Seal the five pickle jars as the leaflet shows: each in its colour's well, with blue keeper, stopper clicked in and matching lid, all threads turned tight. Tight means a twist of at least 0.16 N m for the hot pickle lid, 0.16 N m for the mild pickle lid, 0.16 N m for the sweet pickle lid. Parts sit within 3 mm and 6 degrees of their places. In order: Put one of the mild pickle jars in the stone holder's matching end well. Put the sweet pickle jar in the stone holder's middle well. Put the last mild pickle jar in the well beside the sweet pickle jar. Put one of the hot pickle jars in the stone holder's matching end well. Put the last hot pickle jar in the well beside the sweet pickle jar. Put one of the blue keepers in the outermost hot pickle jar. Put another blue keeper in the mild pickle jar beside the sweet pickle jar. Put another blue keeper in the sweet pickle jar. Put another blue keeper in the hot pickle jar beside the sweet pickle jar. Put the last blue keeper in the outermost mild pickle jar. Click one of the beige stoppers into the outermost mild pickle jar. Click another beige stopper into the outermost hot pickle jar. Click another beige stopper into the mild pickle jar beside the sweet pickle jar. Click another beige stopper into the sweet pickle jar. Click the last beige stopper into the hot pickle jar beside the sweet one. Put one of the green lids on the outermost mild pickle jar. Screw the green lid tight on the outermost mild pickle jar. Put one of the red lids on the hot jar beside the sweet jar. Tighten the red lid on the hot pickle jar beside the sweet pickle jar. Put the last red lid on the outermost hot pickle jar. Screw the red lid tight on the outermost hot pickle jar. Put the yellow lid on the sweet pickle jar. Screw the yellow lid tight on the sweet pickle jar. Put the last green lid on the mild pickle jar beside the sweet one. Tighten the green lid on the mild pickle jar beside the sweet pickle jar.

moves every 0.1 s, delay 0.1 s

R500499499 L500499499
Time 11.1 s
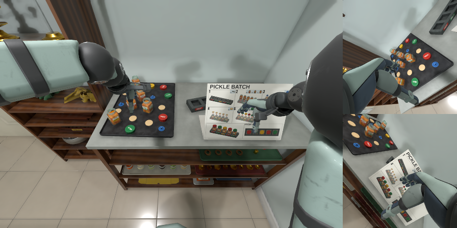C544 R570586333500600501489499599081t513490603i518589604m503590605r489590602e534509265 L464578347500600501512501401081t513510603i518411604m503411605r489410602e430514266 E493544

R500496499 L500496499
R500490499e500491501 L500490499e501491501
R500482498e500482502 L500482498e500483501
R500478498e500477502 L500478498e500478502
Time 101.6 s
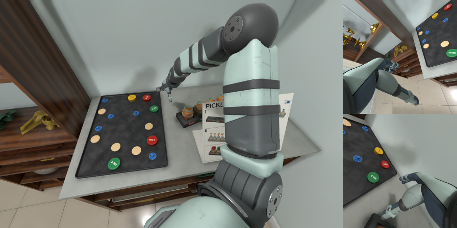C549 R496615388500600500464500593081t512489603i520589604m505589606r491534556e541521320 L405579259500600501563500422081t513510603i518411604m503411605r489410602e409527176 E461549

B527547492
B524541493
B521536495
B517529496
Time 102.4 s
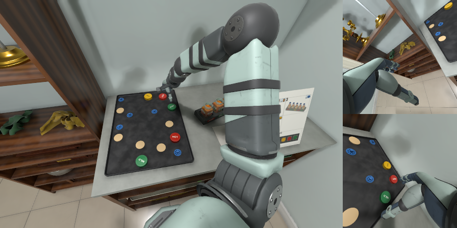C549 R497615388500600500464500593081t512489603i520589604m505589606r491534556e539521320 L405579259500600501563500422081t513510603i518411604m503411605r489410602e407527176 E461549

hold
hold
hold
hold
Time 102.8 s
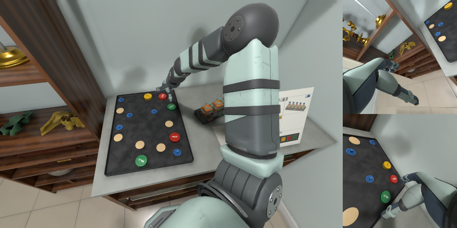C549 R496615388500600500464500593081t512489603i520589604m505589606r491534556e537521320 L405579259500600501563500422081t513510603i518411604m503411605r489410602e405527176 E461549

hold
hold
hold
hold
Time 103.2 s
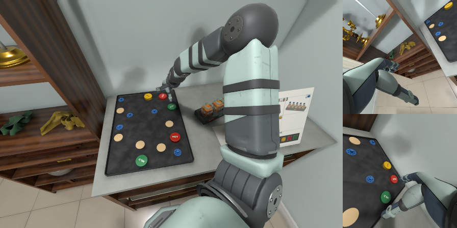C549 R496615388500600500464500593081t512489603i520589604m505589606r491534556e537521320 L405579259500600501563500422081t513510603i518411604m503411605r489410602e405527176 E461549

hold
hold
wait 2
R490503495500499500500t500505501i500496501m500500499
R478507491500498500500t500509501i500493501m500496499
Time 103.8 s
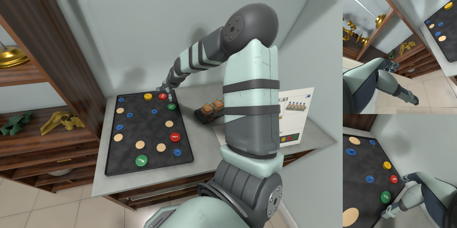C549 R496615388500600500464500593081t512489603i520589604m505589606r491534556e537521320 L405579259500600501563500422081t513510603i518411604m503411605r489410602e405527176 E461549

R465511487500497500500t500511501i500490501m500493500
R457514485500496500500t500511500i500490500m500490500
R452516482500496500500t500511500i500490500m500489500
R450517481500496500500t500511500i500490500m500489500
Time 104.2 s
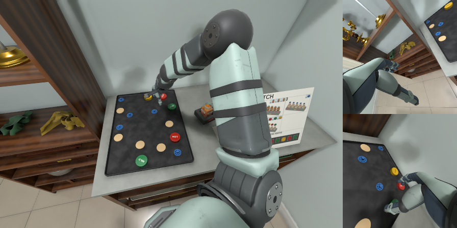C549 R481620382501600500460501592064t513502604i520577605m505580605r491534556e528524321 L405579259500600501563500422081t513510603i518411604m503411605r489410602e405527176 E461549

R449517481500495501500t500512500i500489500m500489500
R449517482500495501500t500508500i500489500m500489500
R449517482500495500500t500505500i500495500m500489500
R449517481500496500500t500503500i500495500m500495500
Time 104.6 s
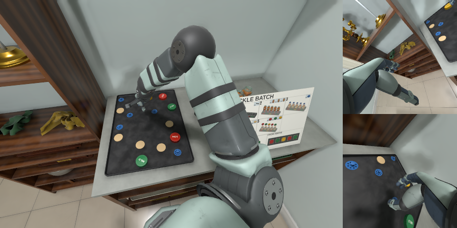C549 R459627375500600499454501589038t512514604i520564605m505567605r491534556e512530320 L405579259500600501563500422081t513510603i518411604m503411605r489410602e406527176 E461549

R449517481501496501500t500503500i500496500m500495500
R450517482501496501500t500503500
R455515484500496500500r500500499
R461513486500496500500t501510498i500495499m500495499r500500498
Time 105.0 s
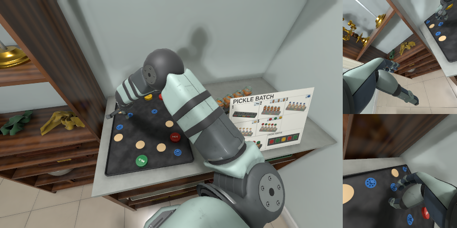C549 R437635368500600500448500586030t512518604i520560605m505560605r491534556e497539317 L405579259500600501563500422081t513510603i518411604m503411605r489410602e406527176 E461549

R472509489t501500500i500499500m501500500r501500500
R481507492500498501500t500499500i500501500
R492502497m500502501r500500501
hold
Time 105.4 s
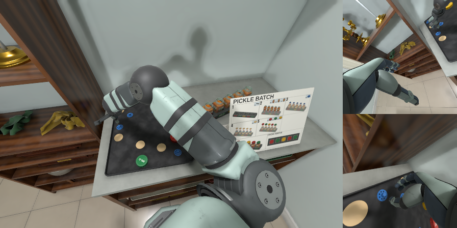C549 R426639364500600500445500584027t513520604i520558605m506560605r492534555e489547314 L405579259500600501563500422081t513510603i518411604m503411605r489410602e406527176 E461549

hold
hold
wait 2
R502500501
hold
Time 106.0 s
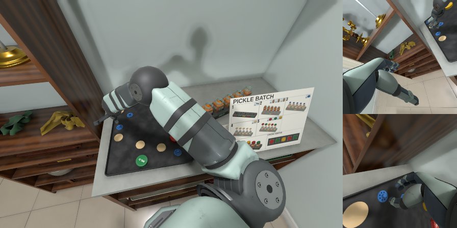C549 R426639364500600500445500584028t513519604i520559605m505560606r491534556e489547314 L405579259500600501563500422081t513510603i518411604m503411605r489410602e406527176 E461549

hold
R502499500
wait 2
R501509500
R501519501
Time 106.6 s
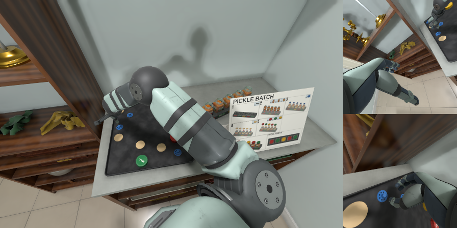C549 R426639364500600500445500584028t513519604i520559605m505560606r491534556e489547314 L405579259500600501563500422081t513510603i518411604m503411605r489410602e406527176 E461549

R501526501
R500527501
R500522500
R501515500
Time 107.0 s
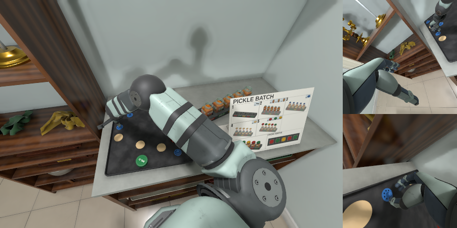C549 R426648365500600500445500584028t513519604i520559605m505560606r491534556e487555316 L405579259500600501563500422081t513510603i518411604m503411605r489410602e406527176 E461549

R502507500
R502503499
hold
hold
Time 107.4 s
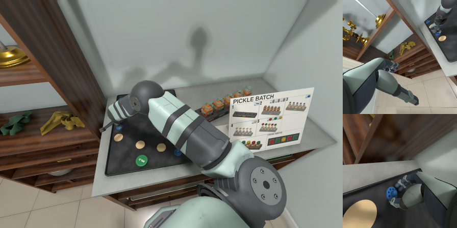C549 R426653365500600500445500584028t513519604i520559605m505560606r491534556e486558316 L405579259500600501563500422081t513510603i518411604m503411605r489410602e406527176 E461549

hold
Rt500503500i500497500m500496499
Rt500504500i500495500m500494499
Rt500504500i500495500
Rt500504500i500495500m500495500
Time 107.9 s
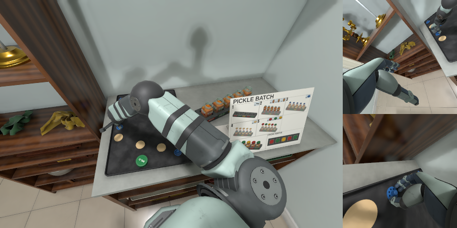C549 R426653365500600500445500584022t513522604i520556605m505556605r491534556e486558316 L405579259500600501563500422081t513510603i518411604m503411605r489410602e406527176 E461549

Rt500503500i500495500m500496500
Rt500503500i500495500m500496500
Rt500503500i500495500m500496500
Rt500503500i500495500m500496500
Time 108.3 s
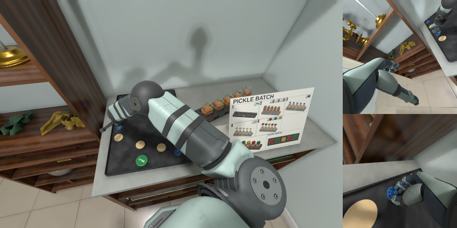C549 R426653365500600500445500584013t513525604i520550605m505551605r491534556e486558316 L405579259500600501563500422081t513510603i518411604m503411605r489410602e406527176 E461549

Rt500504500i500495500m500496500
Rt499504500i500494500m500495500
Rt500499500i500497500m500495500
Rt500502499m500499499
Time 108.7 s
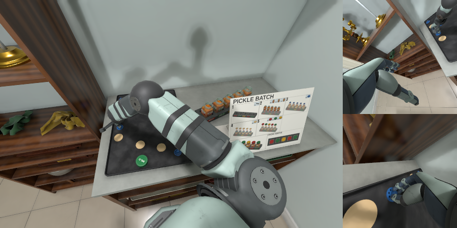C549 R426653365500600500445500584006t513527605i520546606m505547606r491534556e486558316 L405579259500600501563500422081t513510603i518411604m503411605r489410602e406527176 E461549

Rt501507498i499497498m500499498r500500498
Rt501507499i499499499m500501499
R501496500i499498499m500499500r500500497
R501489500i499497499m500498500
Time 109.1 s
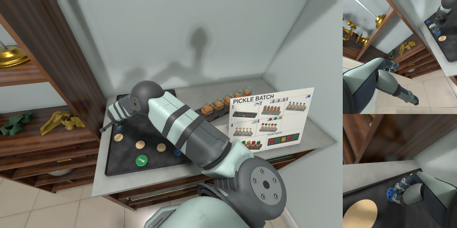C549 R426653365500600500445500584006t513528604i520546606m505547605r491534554e486558316 L405579259500600501563500422081t513510603i518411604m503411605r489410602e406527176 E461549

R507482501500502500500m500497499r500500498
R516477502500505500500
R527478504500510500500
R536483505500515500500
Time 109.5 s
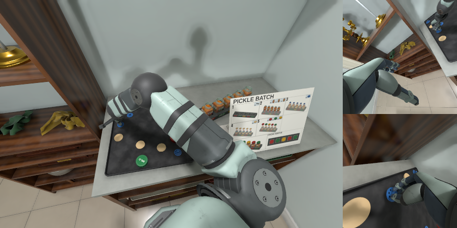C549 R430646365500600500449500586005t513528605i520545606m505547605r491534552e488552316 L405579259500600501563500422081t513510603i518411604m503411605r489410602e406527176 E461549

R541487506500519500500r500501499
R542489507500520500500t500505498
R542489507500519500500t500506498i499496499
R543489507500519499500r500500499
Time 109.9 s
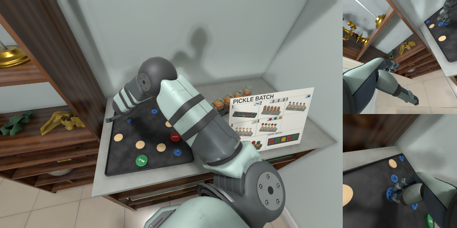C549 R446640368499600500474500596005t513528605i520545606m505547605r491535551e494543317 L405579259500600501563500422081t513510603i518411604m503411605r489410602e406527176 E461549

R544489506500520499500m500497499
R544490507500520499500
R543490507500520500500t501506498
R542489507500519500500
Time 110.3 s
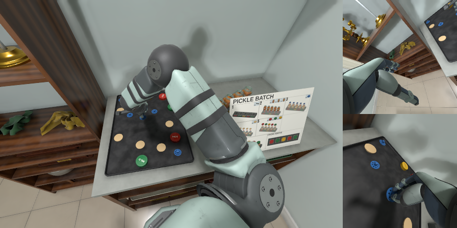C549 R464636371500600500502500600005t513528604i520545606m506547605r491535550e500537318 L405579259500600501563500422081t513510603i518411604m503411605r489410602e406527176 E461549

R542489507500519500500
R542489507500519499500
R543490507500520499500
R543490506500520500500
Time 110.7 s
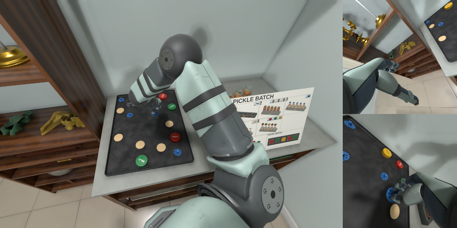C549 R481632374500600500529500596005t513528604i520545606m506547605r491535550e506533319 L405579259500600501563500422081t513510603i518411604m503411605r489410602e406527176 E461549

R542490506500520500500
R543489507500519500500
R542489507500519500500
R543489507500520500500e519498507
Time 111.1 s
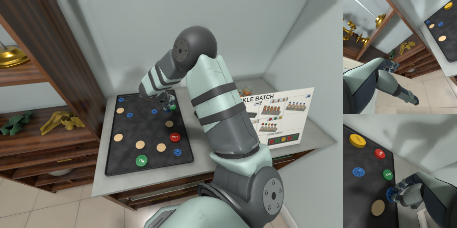C549 R498628377499600500555500584005t513528604i520545606m506547605r491535550e514530321 L405579259500600501563500422081t513510603i518411604m503411605r489410602e406527176 E461549

R542490506500519499500e518499507
R542490506500519499500
R542489506500520500500
R542489507500520500500
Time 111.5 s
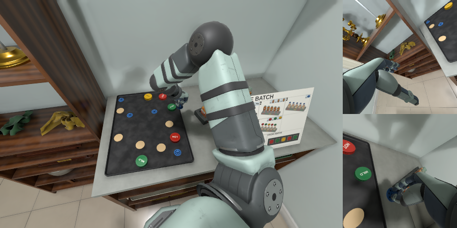C549 R515624379500600500576500565005t513528604i520545606m506547605r491535550e522529323 L405579259500600501563500422081t513510603i518411604m503411605r489410602e405527176 E461549

R542489507500519500500
R542490506500519500500t502506499m499496498
R543490506500520500500
R543489507500520499500
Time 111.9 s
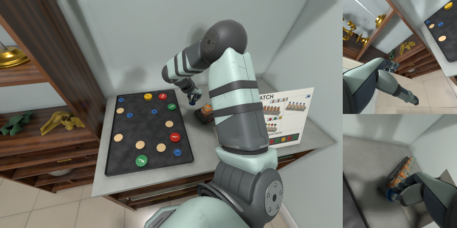C549 R532620382500600500591500541005t513528604i520545606m505546605r491535550e529528325 L405579259500600501563500422081t513510603i518411604m503411605r489410602e405527176 E461549

R542489507500519499500
R540490506500519499500
R535492504500516500500
R527494503500512500500
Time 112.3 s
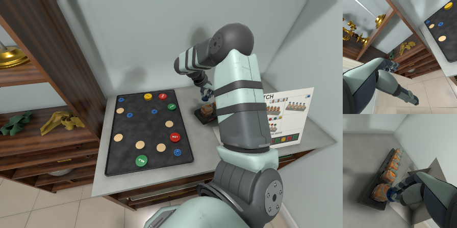C549 R549616385500600500599500515005t514528605i520545606m505546605r491535550e534530327 L405579259500600501563500422081t513510603i518411604m503411605r489410602e405527176 E461549

R517495502500508500500
R507497500
Rt500506498m500498499
hold
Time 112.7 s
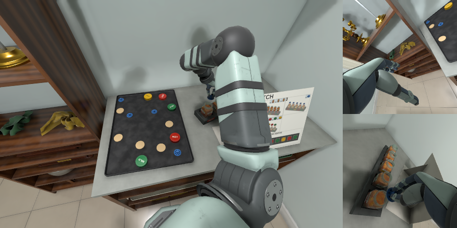C549 R555614386500600500600500505005t514528605i520545606m505546605r491535550e536532328 L405579259500600501563500422081t513510603i518411604m503411605r489410602e405527176 E461549

hold
hold
hold
R499500498
hold
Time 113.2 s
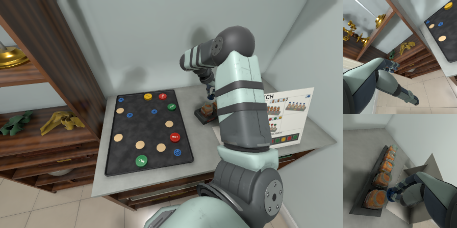C549 R555614386500600500600500506005t513528604i520545606m505546605r491535550e536532328 L405579259500600500563500422081t513510603i518411604m503411605r489410602e405527176 E461549

R500499498
hold
hold
R501510499
R501521500
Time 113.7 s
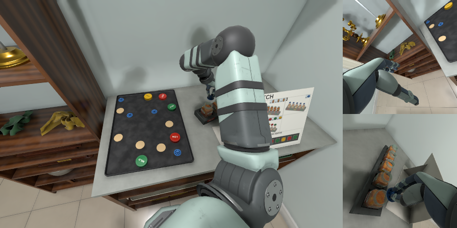C549 R555614386500600500600500506005t513528604i520545606m505546605r491535550e536532328 L405579259500600501563500422081t513510603i518411604m503411605r489410602e405527176 E461549

R501526500
R500523500
R500514499
R500505498
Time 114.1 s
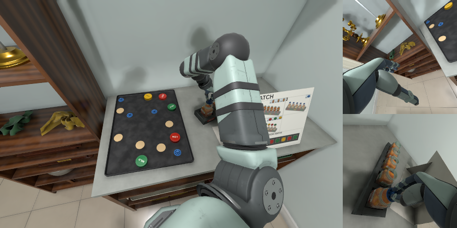C549 R555624386500600500600500506005t513528604i520545606m505546605r491535550e536537331 L405579259500600500563500422081t513510603i518411604m503411605r489410602e405527176 E461549

R500500498
hold
hold
hold
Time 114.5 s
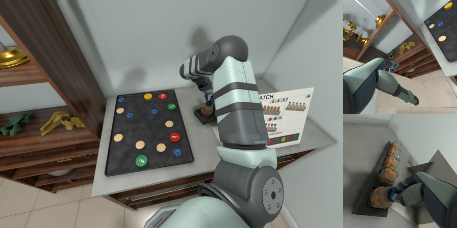C549 R555625386500600500600500506005t513528604i520545606m505546605r491535550e536537332 L405579259500600501563500422081t513510603i518411604m503411605r489410602e405527176 E461549

R500503499
R501507499
R501509499
R500509499
R500509499
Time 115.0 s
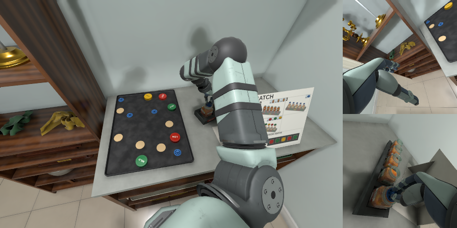C549 R555628386500600500600500506005t513528604i520545606m505546605r491535550e536539333 L405579259500600501563500422081t513510603i518411604m503411605r489410602e405527176 E461549

R501508499
R501504499
hold
hold
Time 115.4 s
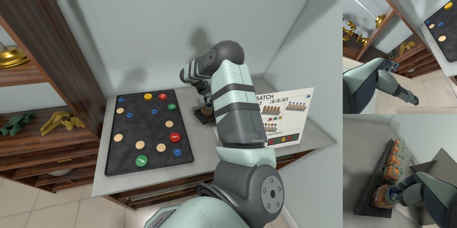C549 R555631386500600500600500506005t513528604i520545606m505546605r491535550e536541334 L405579259500600500563500422081t513510603i518411604m503411605r489410602e405527176 E461549

Rt500503499i500498499m500499499
Rt500499500i500499500m500499500
R500498499i500501500m500501500
hold
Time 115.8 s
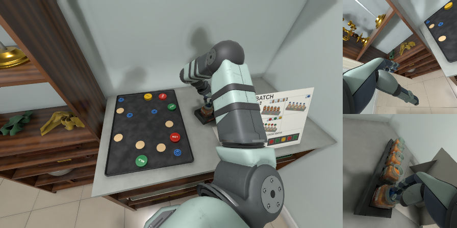C549 R555631386500600500600500506006t513527605i520545606m505546605r491535550e536541334 L405579259500600501563500422081t513510603i518411604m503411605r489410602e405527176 E461549

R501497499t500499500i500502500m500502500
R501495499m500502500
R499486499t500496500i499505500m500505500
R495479499500499500500t500497500r500500501
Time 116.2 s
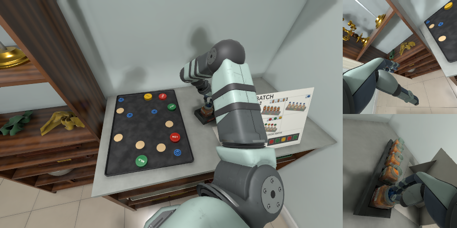C549 R555630386500600500600500506010t513526605i520547606m505549605r491535550e536540333 L405579259500600500563500422081t513510603i518411604m503411605r489410602e405527176 E461549

R483482498500494500500t500499500i500506499r500499503
R471491499500488500500t500501500r500499504
R464499500500483500500t500502500m500501500r500499504
R463503500500481500500i500501500
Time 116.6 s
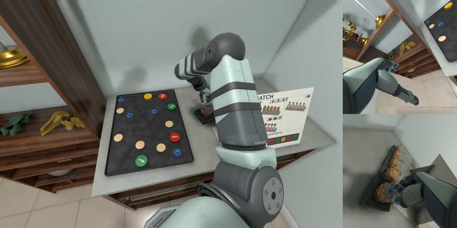C549 R547624386500600500599500517016t513524605i520553605m505552605r492534553e533536331 L405579259500600501563500422081t513510603i518411604m503411605r489410602e405527176 E461549

R463504499500481500500
R463504499500481501500i500499500
R464504499500481501500
R463504499500481501500
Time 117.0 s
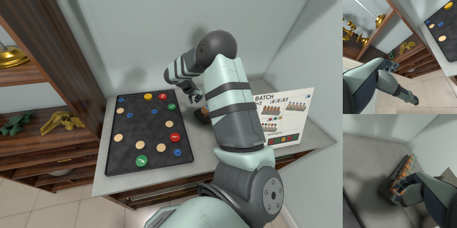C549 R531626386500600500590500543015t513525605i520553605m505553605r492533555e527534329 L405579259500600500563500422081t513510603i518411604m503411605r489410602e405527176 E461549

R464505500500481500500
R463505500501481500500
R464505499501481500500
R464504499500481501500
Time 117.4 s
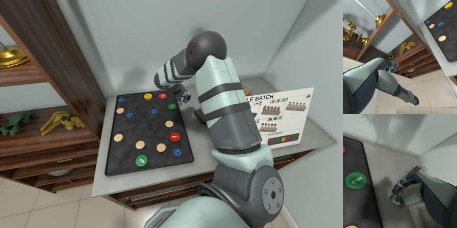C549 R516628387500600500575500566015t513525605i520553605m505553605r492533555e521534327 L405579259500600501563500422081t513510603i518411604m503411605r489410602e405527176 E461549

R465504500500481501500
R464504500500482500500
R464505500500481500500
R463504500500481501500
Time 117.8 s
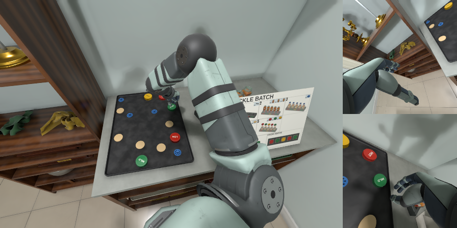C549 R500630387501600500555500584015t513525605i520553605m505553605r492533555e515534325 L405579259500600501563500422081t513510603i518411604m503411605r489410602e405527176 E461549

R464504500500481501500
R464504499500481500500
R464505499500481500500
R464504500500481501500
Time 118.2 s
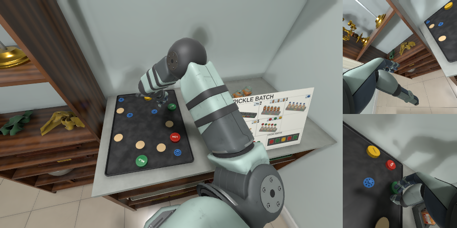C549 R485632387501600500530500595015t513525605i520553605m505553605r492533555e510536324 L405579259500600501563500422081t513510603i518411604m503411605r489410602e405527176 E461549

R464505500500481501500
R464505500500481501500
R465504500501481501500
R465504500501481501500
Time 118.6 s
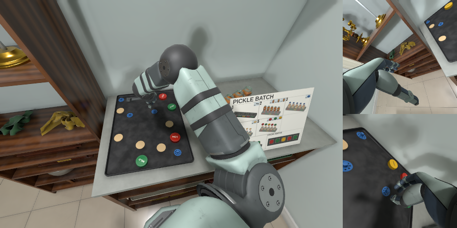C549 R470634387500600500503500600015t513525605i520553605m505553605r492533555e506539323 L405579259500600501563500422081t513510603i518411604m503411605r489410602e406527176 E461549

R464504500500481500500
R464505500500482500500
R464504501500481501500
R465504500500481501500
